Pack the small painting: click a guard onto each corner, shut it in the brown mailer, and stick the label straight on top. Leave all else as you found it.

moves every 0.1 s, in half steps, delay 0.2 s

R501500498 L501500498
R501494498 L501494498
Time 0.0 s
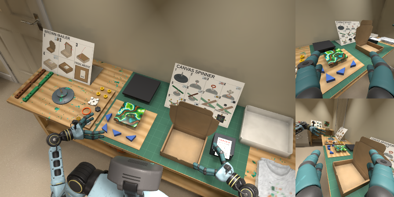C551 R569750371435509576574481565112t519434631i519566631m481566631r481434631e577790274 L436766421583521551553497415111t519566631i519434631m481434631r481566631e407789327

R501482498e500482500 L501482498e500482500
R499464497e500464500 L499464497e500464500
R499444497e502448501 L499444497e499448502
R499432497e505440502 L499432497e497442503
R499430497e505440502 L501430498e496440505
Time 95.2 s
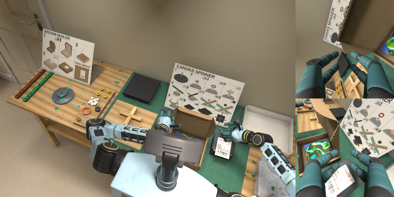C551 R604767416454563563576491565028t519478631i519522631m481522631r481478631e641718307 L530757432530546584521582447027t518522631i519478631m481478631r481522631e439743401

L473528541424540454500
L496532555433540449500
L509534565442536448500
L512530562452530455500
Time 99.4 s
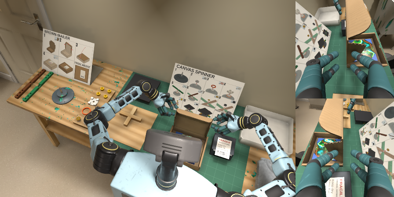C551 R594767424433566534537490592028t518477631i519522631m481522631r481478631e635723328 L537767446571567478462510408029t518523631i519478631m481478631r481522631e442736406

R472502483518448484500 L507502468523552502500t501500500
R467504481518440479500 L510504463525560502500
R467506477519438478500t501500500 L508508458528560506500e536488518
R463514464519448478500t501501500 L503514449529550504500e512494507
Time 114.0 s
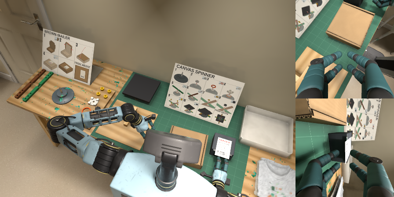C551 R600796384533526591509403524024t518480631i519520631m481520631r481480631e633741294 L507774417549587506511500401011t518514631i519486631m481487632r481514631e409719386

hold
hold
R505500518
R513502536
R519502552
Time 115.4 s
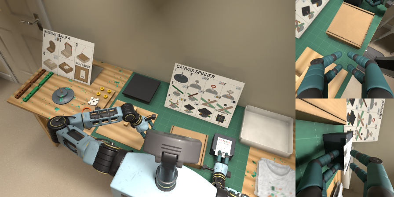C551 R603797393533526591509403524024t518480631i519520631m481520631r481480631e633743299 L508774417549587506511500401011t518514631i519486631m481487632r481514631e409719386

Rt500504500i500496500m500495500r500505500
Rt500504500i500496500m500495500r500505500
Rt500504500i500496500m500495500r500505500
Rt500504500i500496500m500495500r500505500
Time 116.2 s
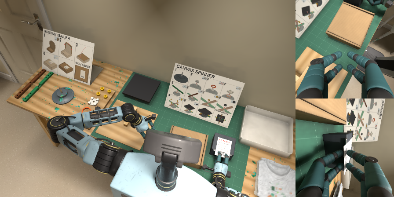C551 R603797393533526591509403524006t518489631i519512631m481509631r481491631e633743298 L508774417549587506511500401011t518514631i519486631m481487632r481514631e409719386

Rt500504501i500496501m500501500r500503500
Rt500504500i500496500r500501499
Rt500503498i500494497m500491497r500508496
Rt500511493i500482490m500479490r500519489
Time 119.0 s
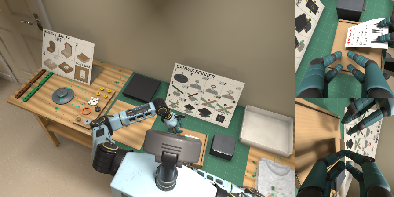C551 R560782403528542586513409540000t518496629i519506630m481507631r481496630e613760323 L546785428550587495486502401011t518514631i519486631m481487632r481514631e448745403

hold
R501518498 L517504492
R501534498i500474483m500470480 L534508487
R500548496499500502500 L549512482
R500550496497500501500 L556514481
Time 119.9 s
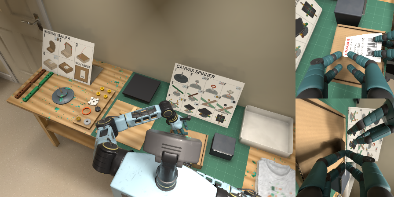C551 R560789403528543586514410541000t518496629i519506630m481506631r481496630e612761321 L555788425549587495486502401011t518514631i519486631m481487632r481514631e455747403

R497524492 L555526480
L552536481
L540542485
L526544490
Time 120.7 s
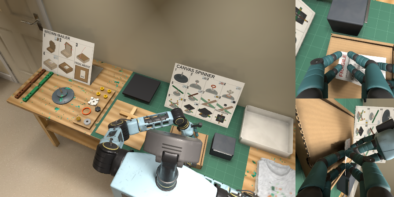C551 R559796402527548583516413546000t518496629i519506630m481506631r481496630e611762320 L569797421550587495486502401011t518514631i519486631m481487632r481513631e468750402

Lm500499500
Rt500514493m500470479r500529480
hold
Lr500502502
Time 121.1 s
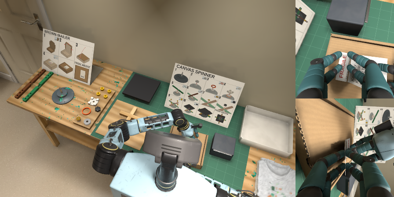C551 R559796402527548583516412546000t518496629i519506630m481506631r481496630e611762320 L569797421550587496486503401011t518514631i519486631m481486630r481513630e468750401

Rt500511494i500480488m500476485r500523486
Rt500504498i500493497m500491496r500508496 Lm500499501r500503502
Rt500499500i500501500m500501500r500499500 L498518499
Rt500497500i500503500m500503500r500497500 Lm500499502
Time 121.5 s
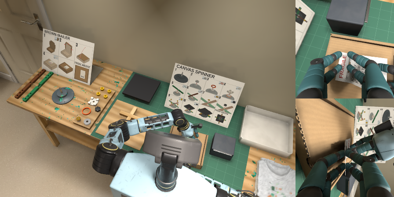C551 R559796402527548583516413546000t518496630i519506630m481507631r481496630e611762320 L569797421550587496486503401011t518514631i519486631m481486630r481513630e469750402

Rt500495500i500505500m500505500r500495500 Lr500504503
Rt500489500i500510500m500510500r500488500
Rt500488501i500508501m500508500r500487500
Rt500489501r500488500
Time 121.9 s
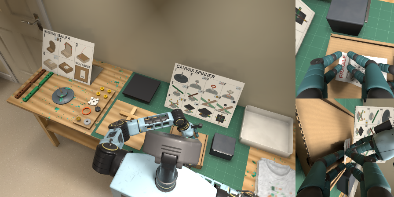C551 R559796402527548583516412546001t518492630i519509630m481509631r481493631e611762320 L569797421550587496486503401011t518514631i519486631m481486631r481513630e469750402

Rt500493500r500492499 Lr500505502
R500500496t501496500
R499500493t500502499i500495498m500495498r500505498
R498500490t500511497i500486494m500486495r500517495
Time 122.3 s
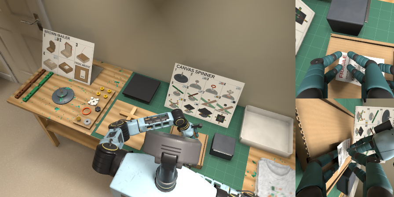C551 R559796402527548583516412546022t518479631i519517631m481517631r481479631e611762320 L569797421550587496486503401011t518514631i519486631m481487631r481513631e469750402

R497500488t500518494i500476489m500476489r500527490
R495498487t500519492i500475486m500475486r500528486 Lm500497502r500505503
R496496485t500509496i500489494m500489494r500515493
R496496485t500505499i500495499m500494498r500509497 Lm500496502
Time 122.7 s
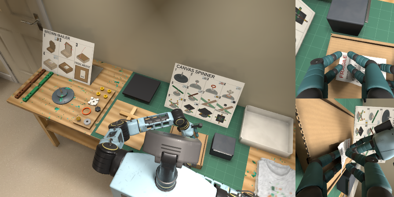C551 R559796402527548583515412546002t518487628i519505626m481505627r481489628e611762320 L569797421550587495486503401011t518514631i519486631m481488631r481514631e469750402

Rt500501500i500499501m500499500r500504499 Lm500495502
Rt500499501i500502501m500501501r500500501
R496498489t500498502i500503502m500503502r500498501 Lm500494502
Rt500497501i500505502m500505502r500497501
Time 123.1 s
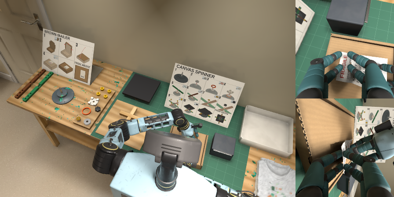C551 R559796401527548583516412546000t518489629i519503627m481504627r481491629e611762319 L569797421549587495486502401011t518514631i519486631m481488631r481514631e469750402

Ri500506503m500506503 Lm500493502
Rt500498500i500506502m500505502r500499499
Rm500504502r500499500
Rt500499500i500503501m500503501 Lm500493502
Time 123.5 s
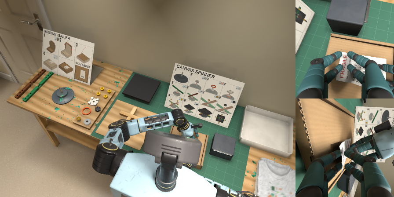C551 R559796400527548583516412545005t518485631i519507629m481508629r481487631e611762319 L569797421549587495486502401011t518514631i519486631m481488631r481514631e469750402

R498500495i500502501 Lm500492502
Ri500502501m500502501r500500499
hold
R498500495r500500499 Lm500492502
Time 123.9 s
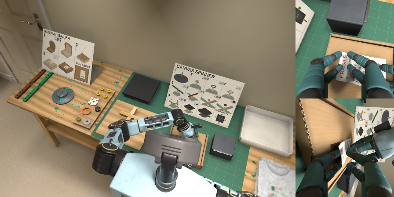C551 R559796400527548583516412546011t518484631i519511630m481512630r481485631e611762319 L569797421549587495486502401011t518514631i519486631m481487631r481514631e469750402

Rm500501500
Ri500501500 Lm500492502
hold
R500500496r500501500
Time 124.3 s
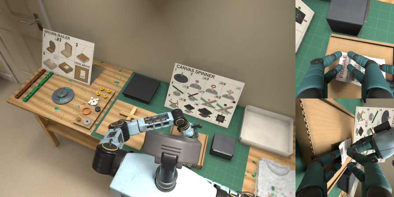C551 R559796400527548583516412546012t518484631i519512631m481513631r481484631e611762319 L569797420549587495486502401011t518514631i519486631m481486631r481513631e469750402

R500500496t500499500
R500500496
hold
R500500496 Lr500506503
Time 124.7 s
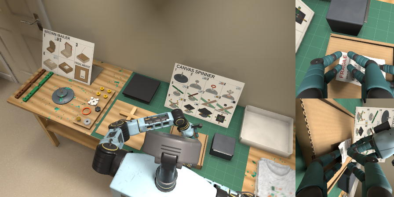C551 R558795400527548583516412546014t518483631i519513631m481513631r481484631e611762319 L569797420549587495486502401011t518514631i519486631m481486631r481513631e469750402

Rt500501500
Rt501500500i500504500m500504500r500499499
R500500496 Lm500493503
R499500493e503498503 Lr500507503
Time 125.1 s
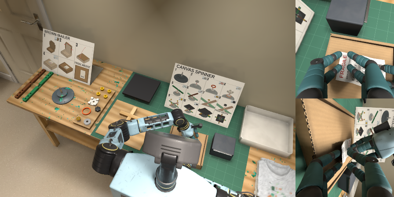C551 R558795399527548583516412546014t518483631i519513631m481513631r481483632e611763319 L569797420549587495486502401011t518514631i519486631m481486631r481513631e469750402

R499500488
R497500488
R499500488t499500500
R499500488
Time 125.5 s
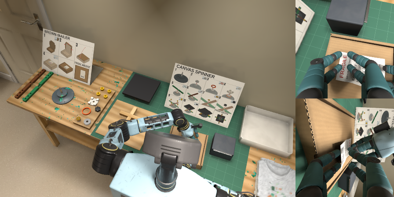C551 R558795399527548583515412546018t519483631i519516631m481517631r481482631e611762319 L569797421549587495486502401011t518514631i519486631m481486631r481514631e469750402

R499500488 Lr500507502
hold
R498502495
hold
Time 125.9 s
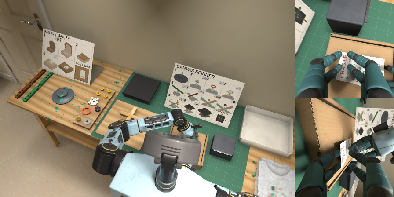C551 R558795396527548583516412546018t518483631i519517631m481517631r481483631e611762318 L569797421550587495486503401011t518514631i519486631m481486631r481514631e469750402

hold
hold
hold
Lm500491503
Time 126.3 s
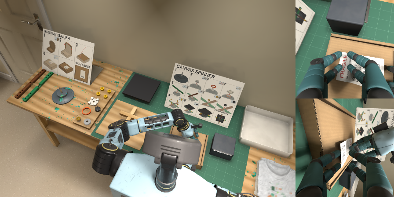C551 R557795395527548583516412546018t518483631i519517631m481517631r481483631e611763318 L569797421550587496486503401011t518514631i519486631m481487631r481514631e469750402

R501500503
R502502505
hold
R503502503 Lr500506503
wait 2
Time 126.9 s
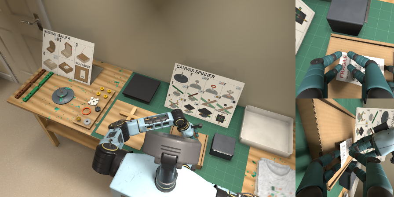C551 R557795396527548583516412546018t518483631i519517631m481517631r481483631e611763318 L569797421550587496486503401011t518514631i519486631m481487631r481514631e469750402

R500484480499500502500 L498502499t500505500i500495501m500485502r500513503
R506468461497502507500 L499488497m500484502
R534458458493508521500 L498476495501502507500i500496500m500483501r500515502
R568456469490514537500e569454452 L495470491503506514500t500502500m500493500
R597462483486518551500e589430441 L492474488507510529500m500505499r500502499
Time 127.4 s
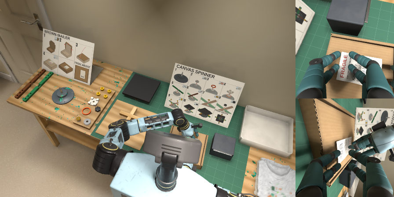C551 R558793393526550583517413547018t518483631i519517631m481517631r481483631e612763317 L569797421549587495486502401019t518518631i519482631m481476633r481519632e469750402

R615468498486520557500e598410436 L491488490509514543500m500509499r500494498
R625474509484522561500 L491500492513518556500m500508499r500493498
R631476516483522563500 L488506493514520563500m500505499r500494499
R629470509483522563500 L487510494513518560500
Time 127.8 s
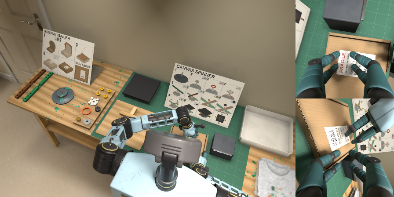C551 R572788390519561577543424550018t518483631i519517631m481517631r481483631e624754309 L568794419535594496481503402021t518519631i519481631m481477632r481524632e472747404

R623462497485522559500 L488514493512514551500
R601454483486518551500 L489522495509510534500
R575454474490514542500 L493530497
R545464478493510525500 L495532498
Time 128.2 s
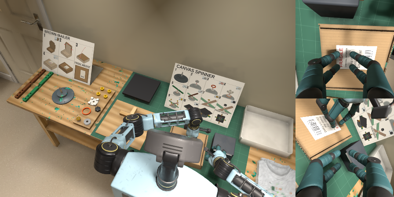C551 R589785392508571570567444549018t518483631i519517631m481517631r481483631e636736297 L566796419509600500472503404021t518519631i519481631m481480631r481519631e486741404

R522478485496506514500 L496530500
L496522498
L496516498
R500502500500500500500 L497508501
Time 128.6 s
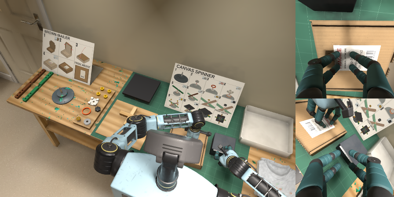C551 R599779388499574567579460547018t518483631i519517631m481517631r481483631e640723289 L565800419501600502469502405021t518519631i519481631m481481631r481519631e489741403

L496500498
L495482491t501501500m500501500
L490466478e486490511
L482464446
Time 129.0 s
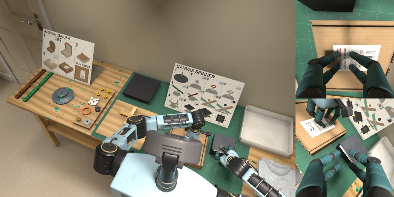C551 R599779388499575567579460546018t518483631i519517631m481517631r481483631e640722288 L565800418500600502469502405021t518519631i519481631m481480631r481519631e490741403

L474476421
L473504423
L478526440t499500500
L487536466
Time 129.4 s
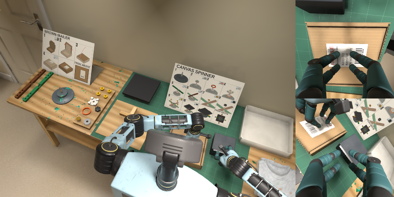C551 R599779388499575567579460547018t518483631i519517631m481517631r481483631e640722288 L563796411501600503469503405022t519519631i519481631m481481631r481519631e486741404

L492534483
L496526494
L497518497
L496516498
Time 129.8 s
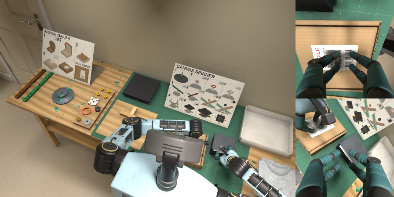C551 R599779388499575567579460547018t518483631i519517631m481517631r481483631e640722288 L561800405500600503469503405022t518519631i519481631m481481631r481519631e484744403

hold
hold
Lt501501501
hold
hold
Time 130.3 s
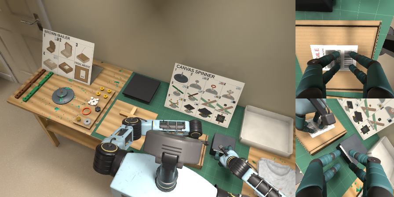C551 R599779388499575567579460546018t518483631i519517631m481517631r481483631e640722288 L561800405501600503469503405022t519519631i519480631m481481631r481518631e484744403

Li500501501r500501501
hold
R497498501 Lr500502501
Li500501501
hold
R498498499
Lt500502501
hold
Lm500500501
Rt500493500i500507500m500506500r500494500 L496512498
R498498499498502505500t500482500i500519500m500518500r500482500 L496492498
R500496500498504510500t500482500i500519500m500519500r500481500 L492468499500498500500i500501500
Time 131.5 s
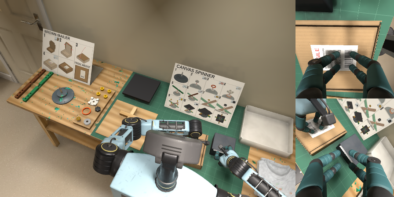C551 R599779388499575567579460546018t518483631i519517631m481517631r481483631e640722288 L561800405501600503469503405022t519519631i519481631m481481631r481519631e484744403

R498494499495506515500m500514500r500486500 L473442508499494493500
R498492499496506520500 L449424517498488484500t500499500r500499500
R496490498495508522500 L417428529496482474500i500500499m500500499e384490526
R496490498494508524500 L394438539495476467500t500499499e349492517
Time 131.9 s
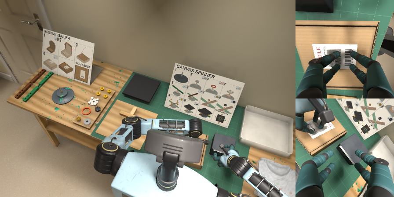C551 R599779388497575566581463546051t518466631i519533631m481533631r481467631e640722288 L561798405501600502469503405023t519520632i519481632m481481632r481520632e482744404

R497490501494508524500 L380448545495474463500i500499500
R500490500494508524500 L374452548495472461500
R500492500494508524500 L372454549495472461500
R499492497493508525500 L370456548495470461500
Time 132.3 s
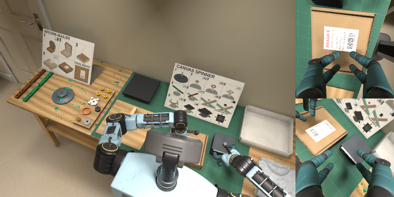C551 R599777388490576564587475543057t518463631i519537631m481537631r481463631e640720287 L547787411517599501481505402021t519519631i519482631m481481631r481519632e462743407

R498492499494508524500 L370456548494472460500
R500492500492508523500 L373456547494472460500
R500492500493508521500 L385460543496474465500
R500492500495506517500 L401464535496478470500
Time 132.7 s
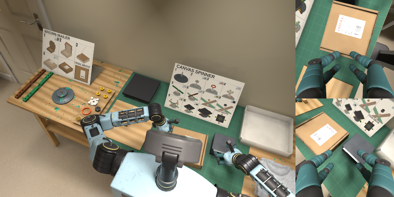C551 R599776388483577562591488540057t518463631i519537631m481537631r481463631e640718286 L529780419537593503497504400022t519519631i519481631m481481631r481519632e434738401

R501494498497504512500 L432474525498484479500
hold
hold
hold
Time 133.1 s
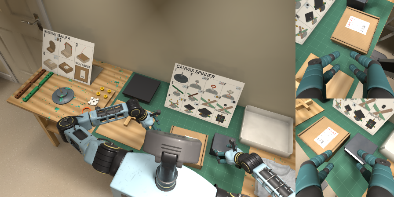C551 R599775388477577560593499537057t518463631i519537631m481537631r481463631e640717286 L513774425552585506510501400022t519519631i519481631m481481631r481519632e415727390

hold
hold
hold
hold
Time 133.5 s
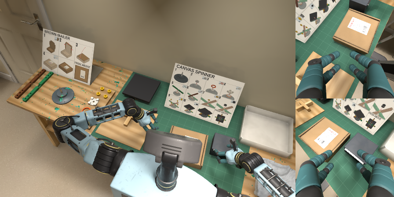C551 R599775388477576560593500537057t518463631i519537631m481537631r481463631e640717286 L511774426554584507512500401022t519519631i519481631m481481631r481519632e413725389

R499500497
R498502495
hold
hold
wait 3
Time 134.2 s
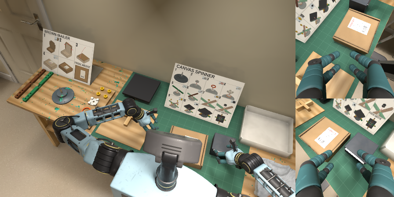C551 R599775388477576560593500537057t518463631i519537631m481537631r481463631e640717285 L511774426554584507512500401022t519519631i519481631m481481631r481519632e413725389

hold
hold
hold
hold
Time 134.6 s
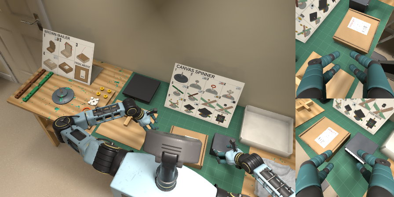C551 R599775388477576560593500537057t518463631i519537631m481537631r481463631e640717285 L511774426554584507512500401022t519519631i519481631m481481631r481519632e413725389

hold
hold
hold
hold
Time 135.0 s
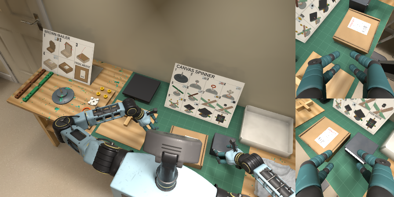C551 R599775388477576560593500537057t518463631i519537631m481537631r481463631e640717285 L511774426554584507512500401022t519519631i519481631m481481631r481519632e413725389

done
